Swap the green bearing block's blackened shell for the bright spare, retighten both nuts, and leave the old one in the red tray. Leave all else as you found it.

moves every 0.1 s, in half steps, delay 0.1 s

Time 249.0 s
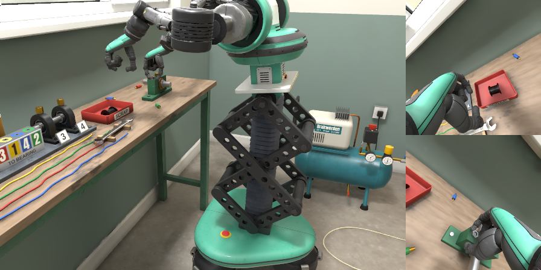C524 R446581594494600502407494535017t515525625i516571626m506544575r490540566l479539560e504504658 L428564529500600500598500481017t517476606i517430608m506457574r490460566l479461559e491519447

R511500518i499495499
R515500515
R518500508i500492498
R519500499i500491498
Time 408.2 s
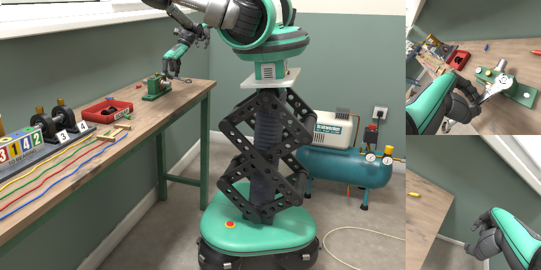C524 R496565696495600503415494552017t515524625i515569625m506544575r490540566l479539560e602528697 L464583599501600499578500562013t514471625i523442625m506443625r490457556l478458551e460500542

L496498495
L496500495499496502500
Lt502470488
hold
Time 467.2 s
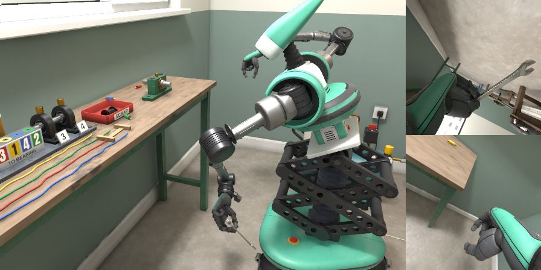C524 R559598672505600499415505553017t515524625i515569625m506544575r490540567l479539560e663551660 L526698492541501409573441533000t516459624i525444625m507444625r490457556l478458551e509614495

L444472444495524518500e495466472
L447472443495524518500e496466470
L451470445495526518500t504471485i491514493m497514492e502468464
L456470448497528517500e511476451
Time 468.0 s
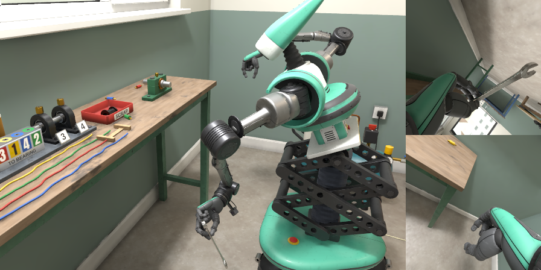C524 R559598671505600499415505553017t515524625i515569625m506544575r490540567l479539560e663551660 L504685469505502400593463504000t515459624i525445625m506444625r490457556l478458551e512601476

L477464455499528518500e548478431
L477464455501530519500e555476430
L476462461502530517500e565474429
L477456467503530515500e576472430
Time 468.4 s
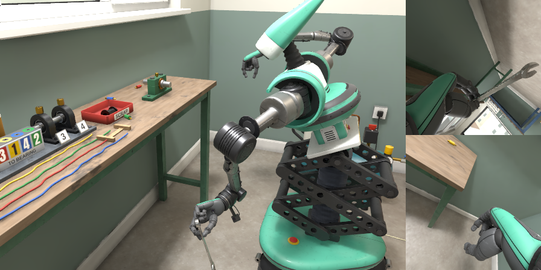C524 R559598672505600499415505553017t515524625i515569625m506544575r490540567l479539560e663551660 L498678460484502401596475484000t515459624i525445625m507444625r490457556l478458551e522597462

L480452475503530515500e585470433
L482446483504530514500t506472486i495518492e594468438
L484440488504532514500e599462446
L482436495504532514500e596460455
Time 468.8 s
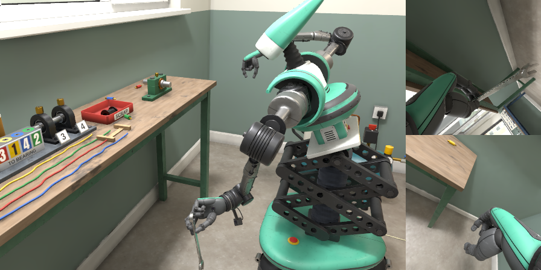C524 R559598672505600499415505553017t515524625i515569625m506544575r490540567l479539560e663551660 L493668455463502407592486464000t515459624i524445625m507444625r490457556l478458551e540590448

Re501498498 L484436496505532512500e584452469
L486438497505530512500e565446482
L486448497504528509500e549450491
L487458499502522508500t503472486m498511495
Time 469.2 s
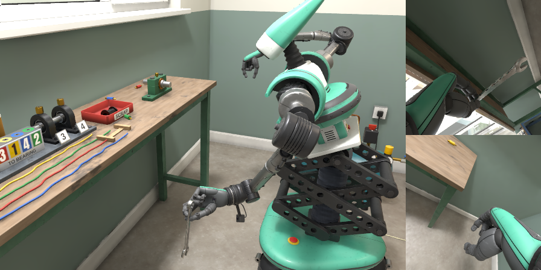C524 R559598671505600499415505553017t515524625i515569625m506544575r490540567l479539560e663551660 L489656455444501417583495444000t517459624i520444625m507445624r490457556l478458551e557580441

L492470498502514505500
L497482498501508503500
L498492499501504503500
Lt502472486
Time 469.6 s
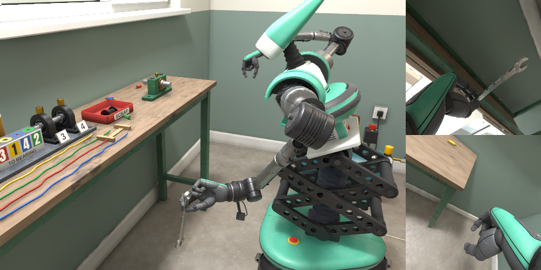C524 R559598672505600499415505553017t515524625i515569625m506544575r490540567l479539560e663551660 L487649455435500424576499435000t517459624i520444625m506445625r490457556l478458551e564574440

hold
hold
R502498501 L500498500
R502490501 L500490500e496488500
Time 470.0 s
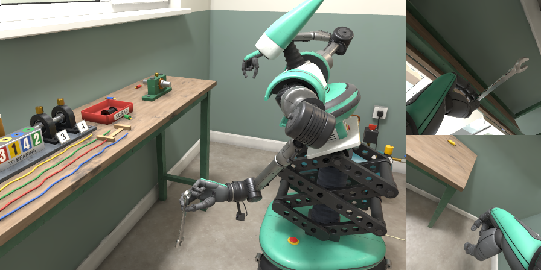C524 R559598671505600499415505553017t515524625i515569625m506544575r490540567l479539560e663551660 L487649455434500425575500434000t516459624i520444625m506445625r490457556l478458551e564574440

R503478499e503486506 L500480500e488476500
R503466499e503472511 L500468500501500503500t501473486e487466499
R503460499502500501500e504460514 L500458500e489460499
R503450499e504452514 L500448500e495450497
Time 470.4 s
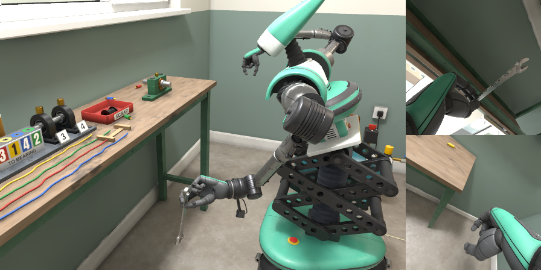C524 R559594671504600499415504552017t515524625i515569625m506544575r490540567l479539560e663548661 L487645455434500425575501434000t516459624i520444625m506445625r490457556l478458551e562570440

R503446499e502450513 L500444500e500446496
R503452499e502454513 L502452501e500454496
R500460500e502456513 L500458500e500460496
R498462499499500502500e500456512 L500462500e499464497
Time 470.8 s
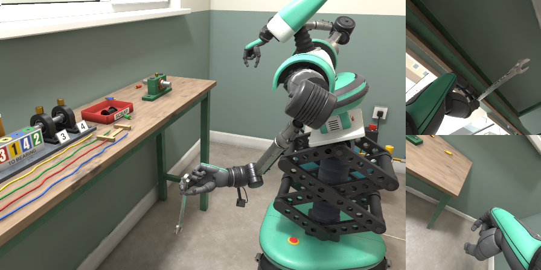C524 R560583671504600499415504553017t515524625i515569625m506544575r490540567l479539560e664538664 L487634455434499425575501434000t515459624i520444625m506445625r490457556l478458551e562560439

R500460500e500456512 L500460500502500501500t500473487e500462496
R500458500e500456512 L500456500e502460497
R500460500e499456511 L502458501e502460497
R500464500e499460511 L502462501e502464497
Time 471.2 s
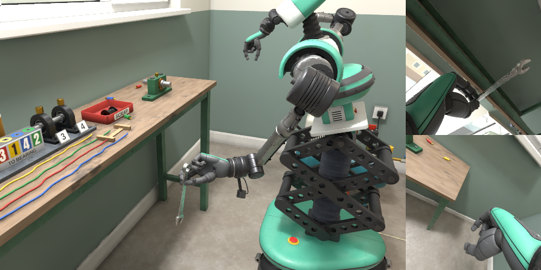C524 R559574671503600499415503552017t515524625i515569625m506544575r490540567l479539560e664529666 L487625455434499425575502434000t515459624i520444625m506445625r490457556l478458551e562551438

R500462500e499462511 L500460500e504462497
R500462500e499462511 L500460500e504462497
R502460501e499462511 L500460500e504462497
R502460501e499462511 L500458500e504460497
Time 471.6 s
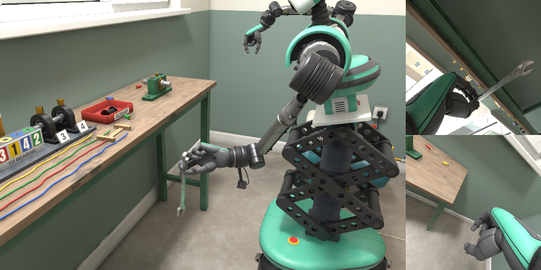C524 R559565671503600499415504552017t515524625i515569625m506544575r490540567l479539560e663518669 L487616455434499425575502434000t515459624i520444625m506445625r490457556l478458551e563542438

R500456500e496462511 L500456500499500497500e506458497
R500458500501500498500e496462511 L502456501e506458497
R500458500e494464510 L502456501t500473487m500511494e505458498
R497458501e495468509 L501456498e505458498
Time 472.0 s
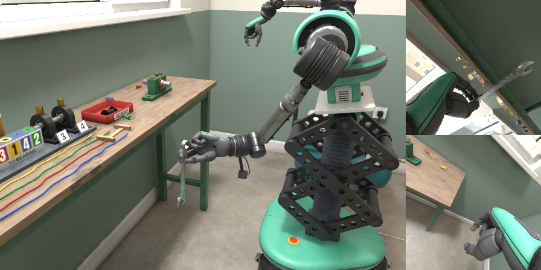C524 R559556671504600499415504552017t515524625i515569625m506544575r490540567l479539560e663511672 L487607455434500425575501434000t515459624i520444625m506445625r490457556l478458551e564533437

R498462499e496472507 L500462500e505464498
R500466500e498476508 L500466500e505468498
R499470502498500499500e498474508 L500470500e503470499
R499480502e497476505 L500478500t499472486i500517492m498512493e502476501
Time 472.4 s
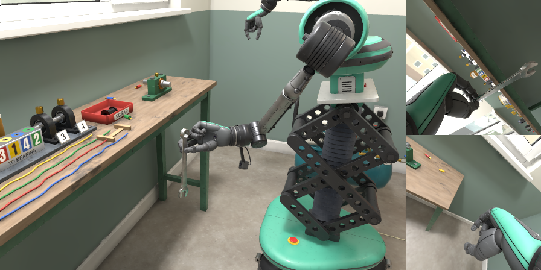C524 R559549671504600499415504552017t515524625i515569625m506544575r490540567l479539560e662506673 L487600455434500425575501434000t514459624i520445625m507444625r490457556l478458551e565527437

Re496488503 L502492501499500497500
Li498515493
Lt502473486i496508496m500514492
Lt505473487m500516492
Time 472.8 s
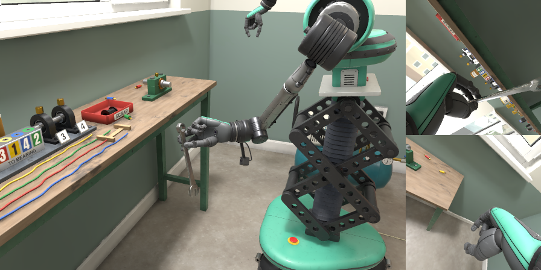C524 R559547671505600498415505552017t515524625i515569625m506544575r490540567l479539560e661504674 L487598455434500425575500434000t510459623i525448624m505442626r490457556l478458551e565524437

Li497511496
hold
L500492504500502500500t506475488i497513494m499517491
L498488508500504500500
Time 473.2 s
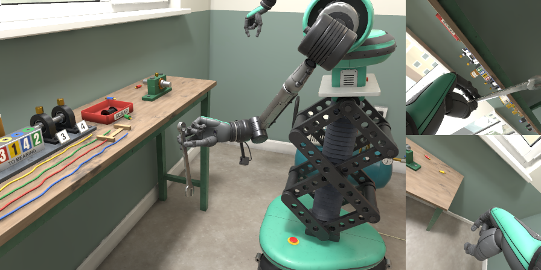C524 R559546672505600498415505552017t515524625i515569625m506544575r490540567l479539560e661504674 L487597455434500425575500434000t510458623i523446625m506442626r490457556l478458551e565524437

L496474516499506502500
L493460526499510502500t507474488i497512495m500516492
L490446538500514500500
L488434546500516500500
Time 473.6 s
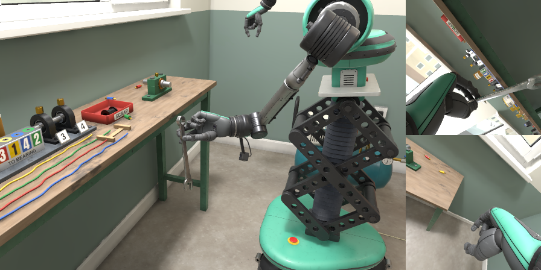C524 R559546671505600498415505552017t515524625i515569625m506544575r490540567l479539560e662503674 L486593459431500428572500431000t511458623i524446624m505442625r490457556l478458551e566522436

L484426553500518500500
L485424556500520500500t508474487m499516491
R500500500 L486428558499520502500
L485434563499520502500
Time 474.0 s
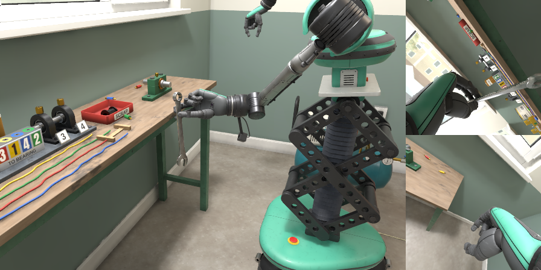C524 R559546672505600499415505552017t515524625i515569625m506544575r490540567l479539560e662503674 L482578470422500437563500422000t511458623i525446625m505443625r490457556l478458551e570514435

L486442570500518500500t508473487i496514494m502514493
L490450575500516500500
L491458582500516500500
L492464585500516500500i496514493m498515491
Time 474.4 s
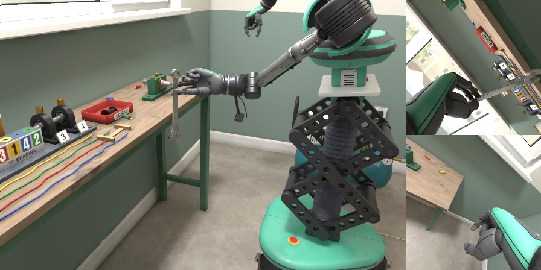C524 R559546672505600498415505552017t515524625i515569625m506544575r490540567l479539560e661504674 L479565487414500449551500414000t514459623i524445625m507443625r490457556l478458551e571512435

L492466587500514500500
L492466587499514502500
L494468588500514500500t507473487i496516493m502513494
L495472587500514500500
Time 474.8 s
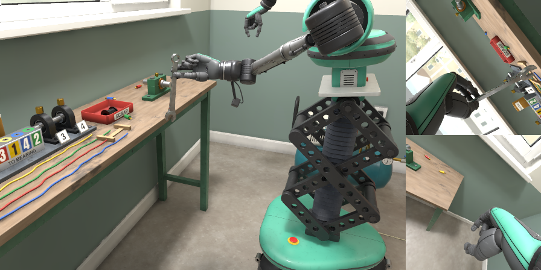C524 R559546672505600499415505552017t515524625i515569625m506544575r490540567l479539560e661504674 L477559503410500457543500410000t513459624i524445625m503444624r490457556l478458551e566517436

L499476589500514500500
L503482589500512500500i498517492m499514492
L508488592500512500500
L513492592502512501500
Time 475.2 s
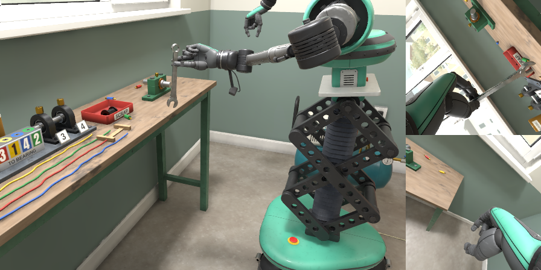C524 R559546672505600499415505552017t515524625i515569625m506544575r490540567l479539560e661504674 L476554523406500465535500406000t516459624i522445625m508445625r490457556l478458551e558527441

L515498591500510500500t503473487i496515493m496514492
L516500589500510500500
L516498578500508500500
L512498564500506500500i498517492m502510495
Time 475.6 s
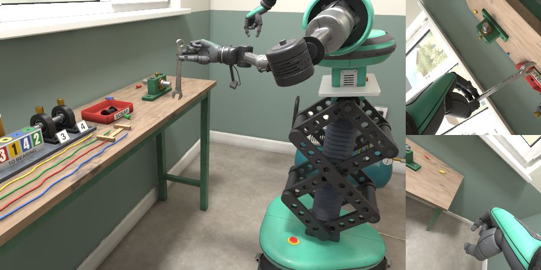C524 R559546672505600499415505552017t515524625i515569625m506544575r490540567l479539560e661504674 L479554543404500472528500404000t515459624i522445625m503445624r490457556l478458551e548539451

L509498546500506500500
L507500529
L504500514t501472487i494512495m500513493
hold
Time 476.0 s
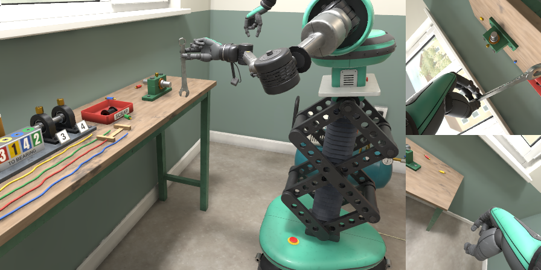C524 R559546672505600498415505552017t515524625i515569625m506544575r490540567l479539560e661503674 L481553554403500476524500403000t517460624i528447624m506444625r490457556l478458551e544545458

L500498500
Li494515493
hold
B501504500
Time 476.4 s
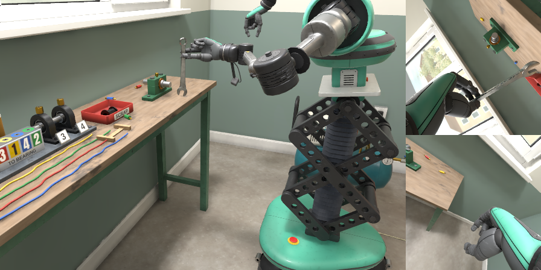C524 R559546672505600498415505552017t515524625i515569625m506544575r490540567l479539560e661503674 L481554554403500476524500403000t517459624i525445625m506444625r490457556l478458551e544546458

Li497517492 B505513500
B509526500
B513538500
B517547501
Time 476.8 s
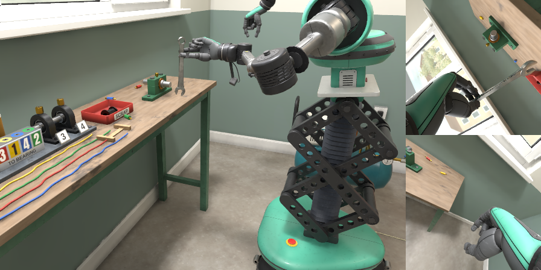C524 R556547669504600498415505552017t515524625i515569625m506544575r490540567l479539560e658503669 L478553551403499476524500403000t516459624i524445625m506444625r490457556l478458551e540546454

B520554501
B521559500
B521562500
B521561501
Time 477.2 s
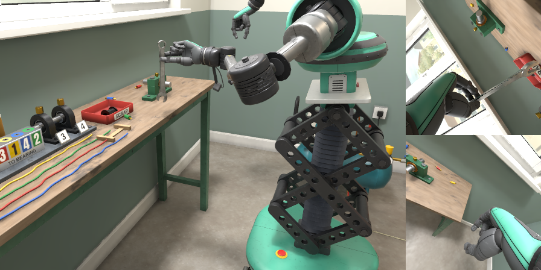C524 R539546650505600498415505552017t515524625i515569625m506544575r490540567l479539560e642503652 L462553532403500476524500403000t516459624i525445625m506444625r490457556l478458551e525546436

B521558501
B519552500
B516544500
B512534500
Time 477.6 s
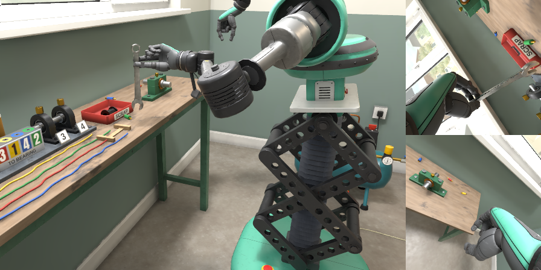C524 R522546629505600499415505552017t515524625i515569625m506544575r490540567l479539560e625503632 L444554511403500476524500403000t516459624i525445625m506444625r490457556l478458551e508546416

B508523500
B504511500
hold
hold
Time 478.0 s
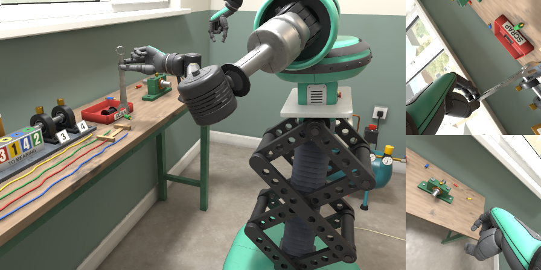C524 R514546620505600499415505552017t515524625i515569625m506544575r490540567l479539560e618504623 L437554502403500476524500403000t516459624i525445625m506444625r490457556l478458551e500546408

hold
hold
hold
L494500499503498499500
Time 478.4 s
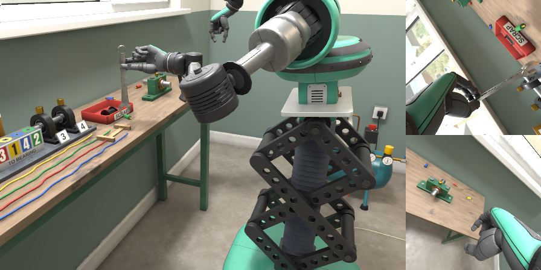C524 R515546621505600498415505552017t515524625i515569625m506544575r490540567l479539560e618503624 L438553504403500476524500403000t516459624i525445625m506444625r490457556l478458551e501546408

L492500502508498498500
L484504505515496494500t501473487
L474508501520494493500
L470510492525494491500
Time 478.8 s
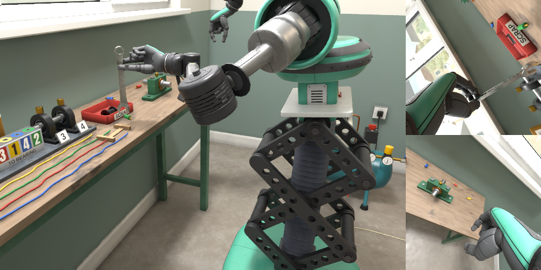C524 R515546621505600498415505552017t515524625i515569625m506544575r490540567l479539560e618503624 L435554504403503474526505404000t516459624i525445625m506444625r490457556l478458551e500547409

L474512485531496490500
L480514478531498490500
L485516469531498490500
L487518465533500491500
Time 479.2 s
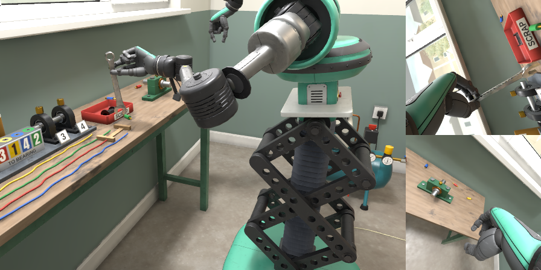C524 R515546621505600498415505552017t515524625i515569625m506544575r490540567l479539560e618503624 L430558501405516473530522407000t516459624i525445625m506444625r490457556l478458551e501548408

L488518464533500491500
L488518464533500491500
L488520464531500490500
L489524466532500488500
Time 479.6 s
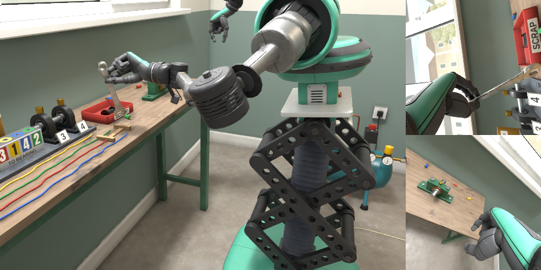C524 R515546621505600498415505552017t515524625i515569625m506544575r490540567l479539560e618503624 L427563493407530479533543416000t516459624i525445625m506444625r490457556l478458551e507545401

L490526469532498488500
L491526472532498488500
L491528472532498488500
L491530472532498488500e509488489
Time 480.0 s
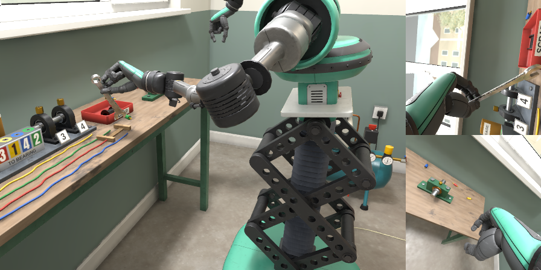C524 R515546621505600498415505552017t515524625i515569625m506544575r490540567l479539560e618503624 L425568487410541485538557427000t516459624i525446625m506444625r490457556l478458551e510543398

L490532474532498488500
L490530476532498488500
L494534478531498485500
L495536481531498485500
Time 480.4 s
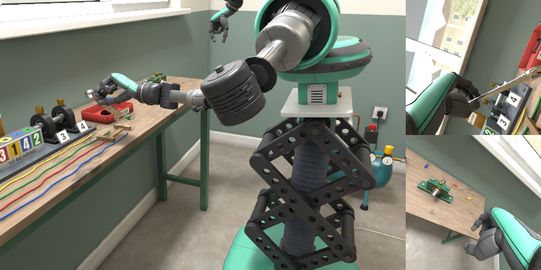C524 R515546621505600498415505552017t515524625i515569625m506544575r490540567l479539560e618504624 L423576482414552495545568442000t515459624i525446625m506444625r490457556l478458551e512542396

L494538483531498485500
L494534485527498488500
L496528486525498489500
L496520491518498492500
